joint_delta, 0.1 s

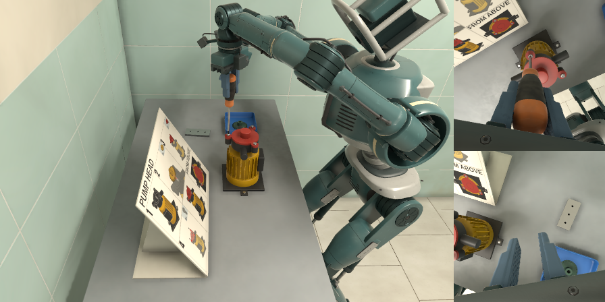R joints 107 78 -81 125 -84 87 29, 404 -288 279, 39 15 -91, 35 -94 -1, 24. L joints 125 -7 -102 61 -51 97 14, 431 -84 338, -4 4 -100, -78 -62 0, 29. Torso joints 323. Base. Camera 644 824 808, -18 -78 -59, -98 20 3

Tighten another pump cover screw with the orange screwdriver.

R500499500498500500499500 L481505531520446506214471
